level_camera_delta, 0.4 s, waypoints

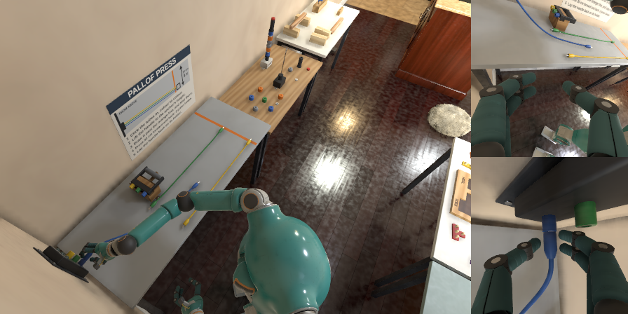R -572 1205 321, -83 56 -4, -53 -77 35, 27, tips 0 -22 144, 12 21 146, -12 23 146. L -156 1242 216, -39 52 76, 75 -31 59, 40, tips 0 29 145, 12 -28 146, -12 -28 146. Base. Camera 1405, 4 81 58, 100 -4 0

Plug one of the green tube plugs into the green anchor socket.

R508496504500500500509t500496500i500504500m500504500 L500500500500500500501t500500500i500500500m500500500 B500500500
